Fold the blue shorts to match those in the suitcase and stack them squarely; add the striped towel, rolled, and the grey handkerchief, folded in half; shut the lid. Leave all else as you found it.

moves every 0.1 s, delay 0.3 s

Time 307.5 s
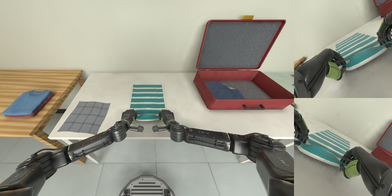C546 R525652348481591538501462592003t517546618i520562623m504565623r488567621l473569609e604599279 L481652348519591538499539408002t517454618i521438623m504435623r487433622l472431609e405612269 E500546

R500500503t501517492i499483495m500492498r500495500l500496500 L500499502t502483492i500516495m500509498r500505500l500504500
R500499503l500497500 L500499503t502482491i500517494m500509497r500505499l500504500
R501499502t501519491i499482494m500491498r500496500l500497500 L500499503t502481491i499517494m500509497
R501499502499500500500t502520490i499481493m501491497r500496500l500497500 L500499502499500500500t502480490i498518493m501510496r500503499l501502500
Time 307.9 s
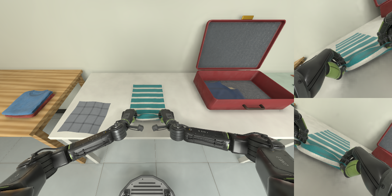C546 R525652349481591538501462592002t518546619i521562624m504563624r488562622l472563609e604599279 L481652349519590538499539408001t517454619i521439624m504437624r487438622l472437609e406612270 E500546

R501498503496500500500t502521490m501491497r500496500l500497500 L500498503496500500500r500503500
R500498504493500500500t502522489i500480492m501490496 L500498504493500500500t502480489i499519493l500502500
R500498504492500500500r500497500l500498500 L500498504492500500500m500510496
R499498503492500500500t502523488i499479492m500490496 L500498503492500500500
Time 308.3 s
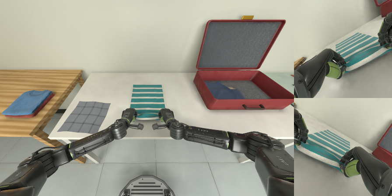C546 R525652350481592535501464593001t517545620i520561625m504561625r488558622l472559609e604598280 L481651351520591536500536407001t517454620i520438625m504438625r487442622l473440609e406611271 E500546

R499498501495500500500 L500498501495500500500t503479489i500520492r500501500
Rm500490496l500499500 Lm501510496r500501500l500501500
Ri500478491m501490496r500498500 Lt503478488
Rt503524487l500499500
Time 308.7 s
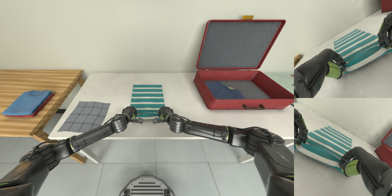C546 R525651351482595526501474597000t517546621i519561626m504559625r488555622l472557609e603595283 L481651352520595526500526404001t516454620i519439625m503439625r487443622l472442609e406609275 E500546

Lm501511496r500502500
Rl500499500
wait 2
R501494496494500501500 L499494496494500501500
R501488493489500501500 L499488493489500501500
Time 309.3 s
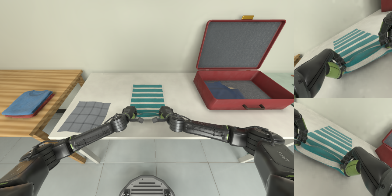C546 R525651351482595526501474597000t516546621i517561625m504558625r488554622l472555609e603595283 L481651352520595526500526404000t516454620i519439625m505439626r487444622l472443609e406609275 E500546

R501487491488500500500 L500487491487500500500i501520492
R500490488488499500500e503485508 L500490488487500500500t503477488e497488512
R500493486488499500500e502486507 L499493486488501500500
R500494486488500500500 L500495486488501500500m500511495l500501500
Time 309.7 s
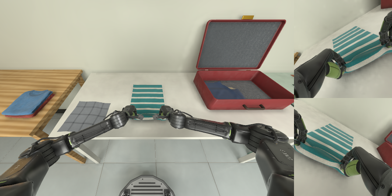C546 R526648348481597513501487599000t516545621i517561625m504558625r488553622l472555609e604591285 L481648349519597513500513401000t517455620i520439625m505439626r487445622l472443609e406606278 E500546

R500495486487500500500 L500495486488500500500i499521492
R500496486487500500500m500491496 L500496486487500501500
R499497485487500500500 L500497485487500501500t502476487r500501500
R499497486487500500500i503477492 L500497486486500500500i496520492m500512495l501501500
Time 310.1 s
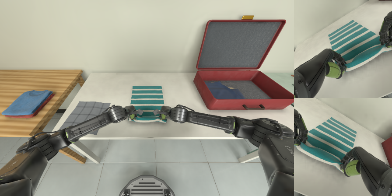C546 R526646343480598498501503600000t516545621i517561625m504558625r488553622l472555609e605587287 L481646343519598497499497400000t517454621i522439625m504439626r487445622l472443609e405602281 E500546

R500497488486500500500 L500497488486500500500r500501500
R500498491485500500500t503525486i501477491m501491496r500499500l501499500 L500497491486500500500t501475486i496520492l500501500
R500498497485499500500t501526486m501491496r500498500 L500498497485500500500t502474486i497521491r500501500
R500497504486499500500l500498500 L500497504485500500500m501511495
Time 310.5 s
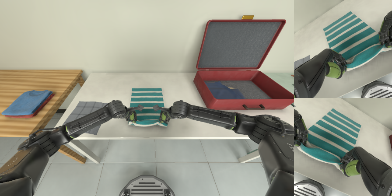C546 R525645336480596478501522597000t518545621i521560626m503557625r488553622l472555609e605584289 L481645337519596478500477403000t518455621i523440626m504440626r487446622l472444609e406601284 E500546

R500497510486500500500 L499497510486501501500
R500497513486500500500t502526486 L500497513486501501500m501511495r500501500l500501500
R500498514486500500500 L500498514486500500500
R500499515487500500500i494479491m501490496 L500499515487500500500
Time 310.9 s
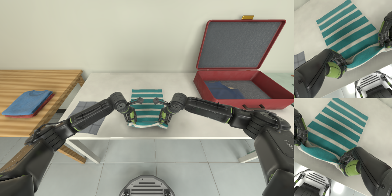C546 R526644336480587455500546589000t518545621i526559626m504556625r488551622l472553609e600582293 L481644336518587455499454411000t519456622i525441626m504442625r487447622l472445609e411598290 E500546

R500500516489500499500 L500500516489500500500t501473485
R500502516490500499500 L500501516490500500500
R500503516491500500500t502527485i493479491r500499500 L500502516491500500500
R500503516492500500500 L500503515492500501500
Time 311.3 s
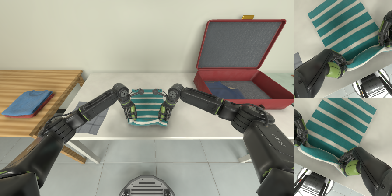C546 R526644342480576439501563578000t518545622i526558626m504556625r488551622l472553609e591582299 L481643342518576438499437422000t519456622i525441625m504444625r487448622l472446609e420595296 E500546

R500505514493500500500i496478490 L500505515494500501500
R500507513495500500500i501476490m501490495l500499500 L499507513495500500500
R500509511497500500500 L499509511497500500500
R500510508 L500509509
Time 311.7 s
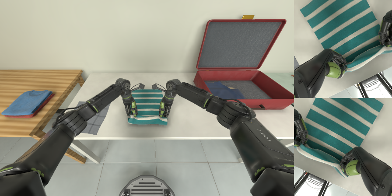C546 R525645348480568430500572570000t515546621i518560626m504556625r488550622l472553609e583582302 L481645348518568429499428431000t519456622i525441625m504444625r487448622l472446609e428592301 E500546

R500507504 L500505504
L500501500
L499499499
hold
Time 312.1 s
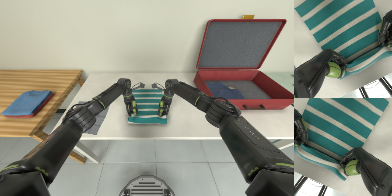C546 R526649352480565427500575566000t516546621i521560626m504556625r488550622l472552609e573583305 L481649353518565426499425434000t519456622i525441625m504444624r487448622l472446609e438589304 E500546

hold
R500499502503500500500 L500499502503499500500
R500498506505500500500 L500499506505499500500t500475487i495519493m501507497
R500498507505500499500t502519491i499481493m500492497r500501500l500502500 L500499506505500499500t499479490i495516494m501506497
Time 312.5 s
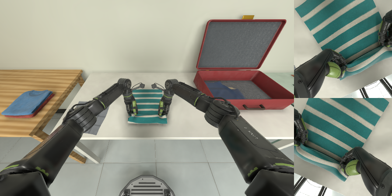C546 R526649353480565427500575567000t516546621i521560626m504556625r488550622l472552609e572583305 L481649353518566427499425433000t519456622i525441625m504444624r487448622l472446609e438589304 E500546

R500499506505500499500t500503499i500491497m500498499r500505500l500506500 L500500506505500499500t499481492m500506498
R500500505504500500500t499491503i500497499m500502500r500508500l500507500 L499500505504499500500t499487495i498512496m500504499r500499500l500499500
R501500504503500500500t499488503i499500499m500504500r500508500l501506500 L499500504503500500500t498500499i499505498m500500499r500495500l500494500
R500500503504500500500t499488502i499500498m500504499r500506500l501505500 L500499503504500500500t498509502i499500499m500497500r500492500
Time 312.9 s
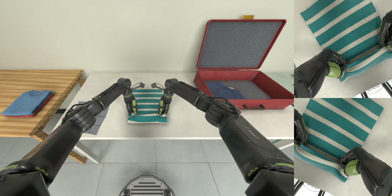C546 R525649356481570431501570571000t516545622i521560627m504556626r488551622l472553609e572582305 L481649356519570431499430429000t518456622i522441626m504444625r487448622l472446609e437589304 E500546

R500499503505500500500t500492500i500503499m500504499r500504500l500505500e505497499 L501499503505500500500t498512502i499498499m500495500r500492500l500494500
R500498502508500500500t500497500m500502500e511497499 L500498502508500500500t498511502l500495500
R500497502511500500500t500499500i500503501m500502501r500503500l500503500 L499498501510500500500i500497500m500497500r500497500l500495500
R500497501512500500500r500502500 L500497501512500500500t500502500
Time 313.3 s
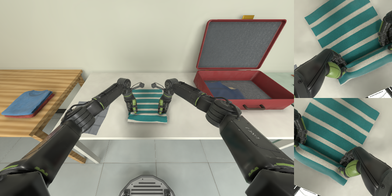C546 R526650358481574436501565576013t515532624i521559625m504560625r488561622l473562609e574582305 L481650359519574436500435424008t516464624i521440625m504441625r487440622l472440609e436590303 E500546

R500497500512500500500t500498500i500503500m500503500r500503500l500503500 L500497501512500500500t500502500i500497500m500497500r500497500l501497500e484504494
R500498500512500500500 L500498500511500500500
R500498501511500500500t500497500i500504500m500504500r500503500l500504500 L500498501512500499500t500503500i500497500m500496500r500496500l500496500
R500497501511500500500 L500498501512500499500
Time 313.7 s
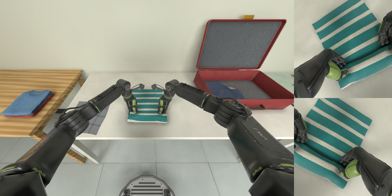C546 R526650360481584450500551586017t515531624i521563625m504563625r488564622l472565609e582581303 L481649360518584449500449414018t515470625i521437625m504437625r487437622l472435609e428592301 E500546

R500497501512500500500t500496500i500504500m500504500r500504500l500504500 L500497501511500500500t500504500i500496500m500497500r500496500l500496500
R500497502512500500500 L500496501511500500500
R500496502511500500500 L501497501511500500500
R500497500507500501500 L500498501507500500500
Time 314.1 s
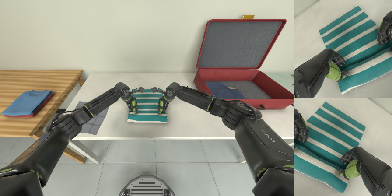C546 R526649361481591463500537593024t515528624i521566625m504567625r488566622l472569609e587581301 L481649362519591463499462407024t515472625i521434625m504433625r487433622l472431609e423594298 E500546

hold
hold
hold
hold
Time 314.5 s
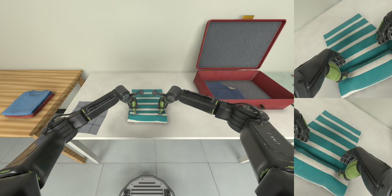C546 R526649363481595476500525597029t515525625i521569625m504569625r488569622l472571609e591582299 L481648363519595475499475403028t514475625i521431625m504432625r487431622l473429609e419596295 E500546

R500490498505500499500t500498500i500502500m500502500r500502500l500502500 L500490497506499500500t501502500i500498500m500497500r500498500l500497500
R500481496510501499500t500495500i500505500m500505500r500505500l500505500e512492497 L500482495511499499500t501505500i500495500m500494500r500495500l500495500
R500479494512501500500 L499480494512500499500
R499482493512500500500t501495500i500504500m500504500r500504500l500504500 L500482493512500500500t500505500i500496500m500496500r500496500l500496500e486498493
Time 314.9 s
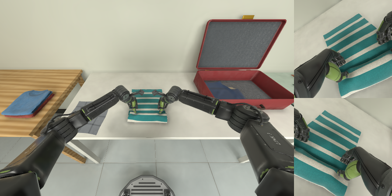C546 R526647363481596478500522597029t514525624i521569625m504569625r488570622l472572609e592582298 L481647363519596478500478403029t515475625i521431625m504431625r487430622l473428609e418596294 E500546

R499486491513500500500 L500485491513500500500
R500489489514500500500t500496500i500503500m500503500r500503500l500503500 L500489489514500500500t500504500i500497500m500497500r500497500l500496500
R500490484514500500500 L500491483514500500500
R500491479514500500500t500497500i500504500m500503500r500504500l500504500 L500491479514500500500t500503500i500496500m500496500r500496500l500497500
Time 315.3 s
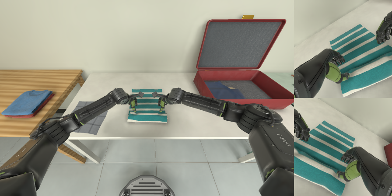C546 R526640361482598497501503600041t515519624i521575625m504575625r488575622l472577609e599580295 L481639361519598497500497400041t515481625i521425625m504425625r487425622l473423609e411596291 E500546

R500493477515500500500 L500493477515500500500l500498500
R500496477515500500500t500496500i500504500m500504500r500504500l500504500 L500496477515500500500t500504500i500496500m500496500r500496500l500497500
R500498478514500500500e508512486 L500499478514500500500
R500500480514500500500t500496500i500504500m500504500r500504500l500503500e506512487 L500501480514500499500t500504500i500497500m500497500r500497500l500496500
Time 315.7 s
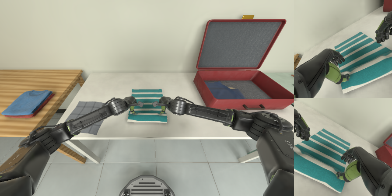C546 R526636354482597519501481598048t515516624i521579625m504578625r488579622l472581609e605584289 L481636354519596519500519402048t515484625i521421625m504421625r487421622l472419609e405600283 E500546

R500502480515500500500 L500502480515500499500
R500504481514500500500 L500503481514500500500
R499502488509500500500 L500501488509500500500
L500500496503500500500
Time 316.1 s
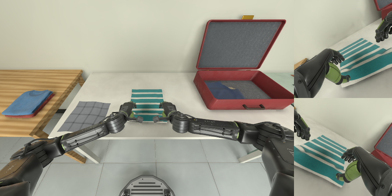C546 R526636346482590539501460592056t515511625i521583625m503583625r488583622l472585609e608590282 L481636346520590539500540408056t515489625i521418625m503418625r487417622l472415609e402606273 E500546

hold
R500500500
hold
hold
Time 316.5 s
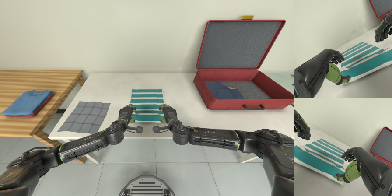C546 R525637344482587546501453588057t515511625i521583625m503583625r488584622l472585609e608593280 L481637344520586546500547412056t515489625i521418625m503417625r487417622l472414609e401609270 E500546

R501505499t500499500m501501500l501501500 L500505501t500501500i500499500m501499500r500499500l500499500
R502512501499500500500t500498500i500501500m501502500r500501500l501502500 L501511503499500500500t500502500i500498500m501498500r500498500e502500503
R502515502498499500500 L502514503498500500500m500498500
R501514502t501500500i499500500m500499500r500500499l500499500 L501513503t500500499i500500501m499500500r500500499l500501500
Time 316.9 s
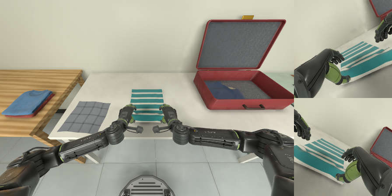C546 R525637344482587546501453588057t515511625i521583625m504583625r488584622l472585609e608593280 L481637344520586546500547412056t515489625i521418625m504417625r487417622l472414609e401609270 E500546

R501514501t500501500i500499500m500499500l500499500 L500514502t500499500i500501500m500501500
R500513500r500498500l500497500 L500513501501501500500i500501500m501500500r500502500l500502500
R500513500502500500500t500507500i500496500m500498500l500498500e496505500 L500513501t500493500i500504500m500502500
R500513501t500504500i500495500m500495500r500495500l500497500 L500513501502500500500t500495500i500505500m500505500r500505500l500504500
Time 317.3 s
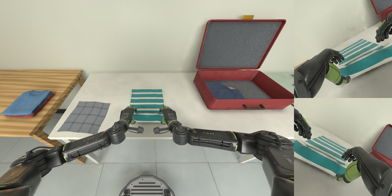C546 R526644345481588545500455589059t515510625i521584625m504584625r487584621l473586609e607596279 L482644346519587545500545411058t515490624i521416626m504416625r487416621l472414609e403610270 E500546

R500509502500500500500t500501500i500499500m500499500r500496500l500497500 L500509502500500500500
R500504502497500500500t500510499i500494500m500496500r500495500l500495500 L500505502498500500500t500495500i500503500m500502500r500505500l500505500
R500502502497500500500t500504500i500496500m500495500l500497500 L500501502497500500500t501482497i500509499m500504499r500505500l500505500
R500501503497500500500t500508499i500495500m500496500r500495500l500495500 L500501502497500500500t500496500i500505500m500505500r500505500
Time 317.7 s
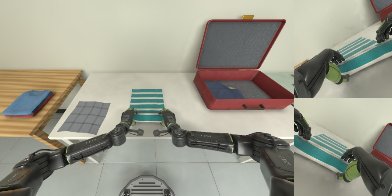C546 R526650345481587546500453588051t515514625i521579625m504580625r488580621l473583609e606597279 L482649346520587546499547412050t515485624i521421625m504420625r487420621l472418610e404611268 E500546

R500500503t502521495i500488498m500492498r500494500l500494500 L500500503497500500500t500501500l500503500
R500499502499500500500t503534489i500481496m500489497r500494500l500494500 L500500503t499503501i500502500m500504500r500504500l500504500
R500500502t503530489i499482495m500488497r500494500l500494500 L500500502t500499500i500501500m500501500r500505500l500505500
R500500502i499486496m500490498r500493500l500493500 L500500501t501483496i500509498m500504499l500504500
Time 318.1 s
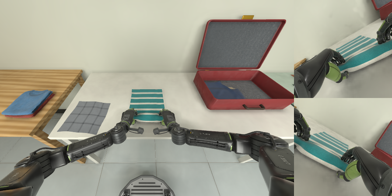C546 R526651347481589542500457590031t516527623i521572625m504575625r488574621l473576609e605597280 L482651348520589541499542409036t515477624i521427625m504425625r487426621l472424609e404611270 E500546

R500500502t501514495m500492499r500494500l500494500 L500499502t503470490i500515496m500507498r500503500l500503500
R500499502m500493499r500495500l500495500 L500499503t503468487i499518495m500510497r500503500l500503500
R500499502i500486496m500492498r500495500l500496500 Lt502478491i499514496m500509498r500504500l501504500
R500499502t502516493i500484496m500492498r500495500l500496500 L500499502i499514496r500504500l501504500
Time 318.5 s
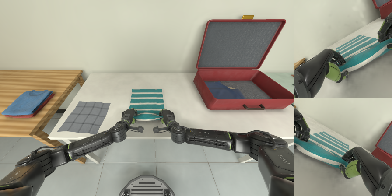C546 R526651348481589541500458591008t517542619i520564624m504566624r487566622l472567610e605597280 L482651349520589541499542409014t516462620i521436623m504430624r487431621l472429610e405611271 E500546

R500499502t502519491i500482494m500491497 L500499502t502481491i500515495m500508498r500504500l500504500
R500499502t502521490i500481494m500490497r500496500l500498500 L499499502t503480491i500517495m500508498r500505500l500504500
R500499503498501500500t502522490l500498500 L499499503499500500500m501509498
R500499503497501500500t502523489i499481493m501490496r500496499 L500499503498500500500t502479490i499518495r500504500l500503500
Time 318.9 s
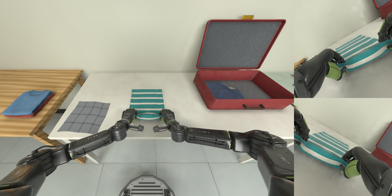C546 R526651349481589541500458591007t517541620i521564625m504564625r487562622l472563610e605597280 L482651350520589541499542409008t516458620i520436624m504434624r487434622l473433610e405611271 E500546

R500499503497500500500i498480492m501490496l500498500 L500499503497500500500t502477489i499519494m501509497r501504500l500503500
R500498502497499500500t502524488m501489496r500496499l500498500 L500499502496500501500i499519493m500510496l500503500
R500498501498500500500 Lt503475488i499519493r500504499
Ri499479492 L500499500i499520493m500510497l500502500
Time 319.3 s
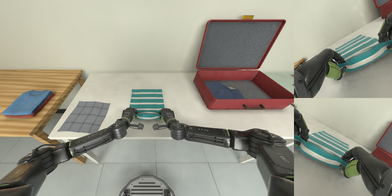C546 R526651350481590539501461592007t518542621i522563625m504563625r487560622l472560610e604596281 L482651352520590539499540408007t517459621i521438625m504436625r487438622l472437610e405610272 E500546

hold
Rl500499500 Lt503474487i499521492m500510496r500504499l500502500
Rm500489496 Lm500511496
Rt503525488r501497499
Lt502474487r501504499l500501500
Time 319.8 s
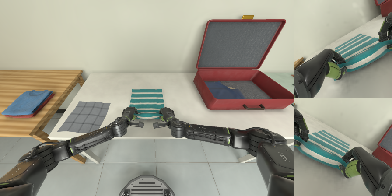C546 R526651351481591537500463593006t517541621i519563625m504562625r487559622l472558610e604595282 L482650352519591536499537407006t517459622i522438626m503438625r487441622l472442610e406609274 E500546

Ri501478492 Lt502475488m501510496
Lt502476489i498519493
Rt503526487m501489495r500497499l500499500 Lt502477489m501509496
R501500500t502525487 Lt502478490i499519493l500501500
Rt502525488i500478492r500496499 Lt502479491i500518494
R500500500t502524488i500479492 Lt502480492m500508497
R500500500t502524489 Lt501481492i500517494
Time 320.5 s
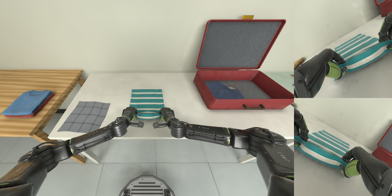C546 R526651351481591537500463593006t517541621i520563626m504562626r487558622l472557610e604595282 L482650352519591536499537407006t516459622i520438626m504438626r487442622l472443610e406609274 E500546

Rt502523490m501489496 Lt501482492r500504499
Rt502522490i500480493 Lt501484493i499516495
R500499500499500500500t501521490l501499500 L499499499499499500500t500485494i499515495
R500494499495500500500t501520491i500481493 L499494499495499500500t500486494i499514495m501507497
R499488498491500500500t500518492i499482494m500490496r500497499 L499488498491500500500t500486495e497487513
R499485496488500500500t500517493m500491496 L500485496488500500500t500487495l500501500e496484515
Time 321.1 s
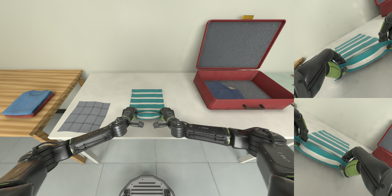C546 R526651351481591536500463593006t518541622i521563626m505562626r487557622l472557610e604595283 L482650352519591536499537407007t517460623i521438626m503438626r487443622l472444610e406609274 E500546

R499485493486500500500t500516494i499484495 L500486493486500500500i499513496e498485515
R499488491486500500500t500516494m500492497r501497500l500499500 L500488490486500500500i499512496
R499491489487500500500t500515494i500486495 L500491488487500500500m500506498
R500494487488500500500t500514495i500487496m500493497e500486507 L500494487488500500500
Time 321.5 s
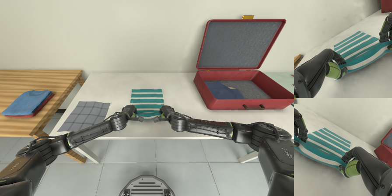C546 R526647349481596523501477597007t517540623i520562626m504561626r487556622l473556609e605590285 L482646350519596522500523403007t517461623i521439626m504439626r487444622l472444610e405605278 E500546

R500495486488500500500t500513495 L500495486488500500500
R500496486488500500500t499512496i499489497 L500496486488501500500t500486495
R500497486487499500500t499512496m500494498r500498499 L500497486487501500500
R500497487488499500500t499511496i499490497m500495498 L500497486488500501500t500486495i500510497
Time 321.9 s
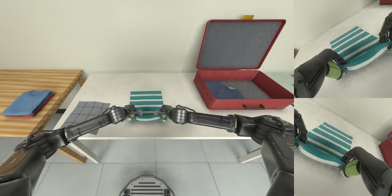C546 R526644343481598501501499600008t517538624i522561626m504560626r487555623l473555609e606583288 L481644344519598501500501400007t516462624i521440626m504440625r487444622l472445609e404600282 E500546

R500498487489500499500t499511497i500491497r500498499l500499500 L500497486489500500500t500486495m500504498
R500499487488500499500t499509497i500492497 L501498487488500500500t500487495
R499498489487500500500i500493498m501496499 L500498488486500500500t500488496i499508498
R499497495486500500500t499508498 L500498495486500500500m501503499
